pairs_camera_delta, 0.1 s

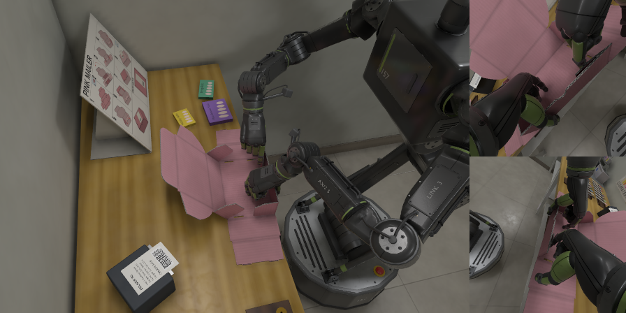R 76 -20 1166, 5 55 83, 0 83 -55, 46, tips 15 5 125, 15 89 126, 6 43 75, -10 40 66, -22 39 60. L 83 108 1085, 7 65 76, 99 3 -11, 40, tips 15 -10 125, 15 -85 125, 6 -44 72, -10 -40 64, -21 -39 58. Base. Camera 1680, 4 -64 -77

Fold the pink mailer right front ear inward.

R: position x=+1 y=+0 z=-1 rotation rx=+0.4 ry=+0.5 rz=-0.4 grip=+1 thumb thumb_x=+0 thumb_y=+0 thumb_z=+0 index index_x=+0 index_y=+0 index_z=+0 middle middle_x=+0 middle_y=+0 middle_z=+0 ring ring_x=+0 ring_y=+0 ring_z=+0 little little_x=+0 little_y=+0 little_z=+0 | L: position x=+4 y=+6 z=+5 rotation rx=-0.3 ry=+1.2 rz=-1.1 grip=-2 thumb thumb_x=+0 thumb_y=-1 thumb_z=+0 index index_x=+1 index_y=+3 index_z=+0 middle middle_x=+0 middle_y=+0 middle_z=-1 ring ring_x=+0 ring_y=+0 ring_z=+0 little little_x=+0 little_y=+0 little_z=+0 | base forward=+0 left=+0 turn_left=+0.0
